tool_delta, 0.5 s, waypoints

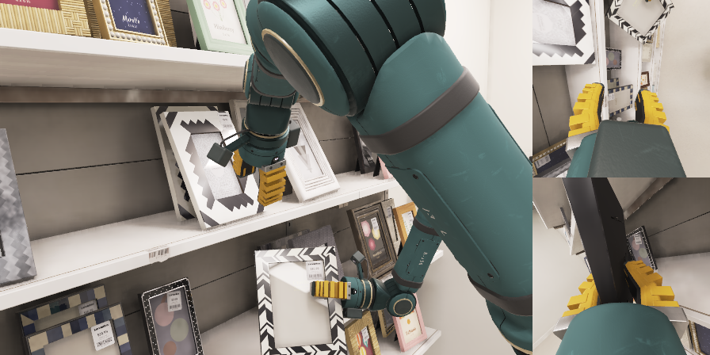R 102 397 1059, -98 -17 -14, -19 41 89, 7. L -18 111 781, -14 78 60, 53 57 -62, 47. Camera 1376, 0 13 99, 100 2 0

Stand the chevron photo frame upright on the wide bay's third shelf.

R519579563500501500499 L500500500500500500499
